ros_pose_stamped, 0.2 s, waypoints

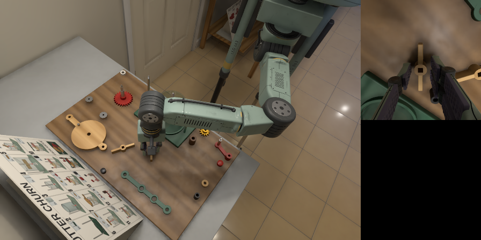R 729 -281 40, 0 0 -100, 42 -91 0, 32. Base. Camera 1068 -128 807, -54 -11 -84, -36 93 11
pose: {position: {x: 0.7286, y: -0.2811, z: 0.0398}, orientation: {x: 0.976, y: 0.216, z: 0.002, w: 0.001}}
gripper: {position: 0.0325}
base: {forward: 0.0000, left: 0.0000, turn_left: 0.000}

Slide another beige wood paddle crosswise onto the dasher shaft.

pose: {position: {x: 0.7283, y: -0.2811, z: 0.0400}, orientation: {x: 0.976, y: 0.216, z: 0.002, w: 0.001}}
gripper: {position: 0.0103}
